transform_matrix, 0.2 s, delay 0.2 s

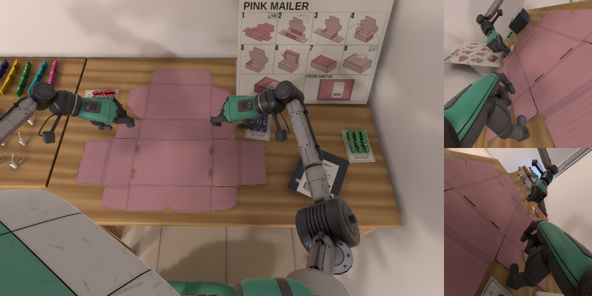R 601 -159 33, 18 24 -95, -5 97 23, 31, tips 16 15 107, 16 79 107, 6 44 75, -10 41 66, -21 39 60. L 600 162 29, 18 -23 -96, 4 97 -22, 30, tips 16 -16 107, 16 -79 107, 6 -44 75, -10 -41 66, -21 -39 60. Base. Camera 110 -143 781, 49 0 -87, 0 -100 0
right matrix: -0.983 -0.053 0.175 0.601 -0.009 0.971 0.240 -0.159 -0.183 0.235 -0.955 0.033; gripper: 0.031; thumb: 0.016 0.015 0.107; index: 0.016 0.079 0.107; middle: 0.006 0.044 0.075; ring: -0.010 0.041 0.066; little: -0.021 0.039 0.060
left matrix: -0.983 0.038 0.178 0.600 -0.004 0.974 -0.226 0.162 -0.181 -0.223 -0.958 0.029; gripper: 0.030; thumb: 0.016 -0.016 0.107; index: 0.016 -0.079 0.107; middle: 0.006 -0.044 0.075; ring: -0.010 -0.041 0.066; little: -0.021 -0.039 0.060
base: 0.000 0.000 0.000

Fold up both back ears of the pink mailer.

right matrix: -0.983 -0.044 0.178 0.598 0.000 0.971 0.239 -0.156 -0.183 0.235 -0.955 0.008
left matrix: -0.983 0.046 0.176 0.601 0.005 0.974 -0.227 0.163 -0.181 -0.222 -0.958 0.003; thumb: 0.016 -0.015 0.108
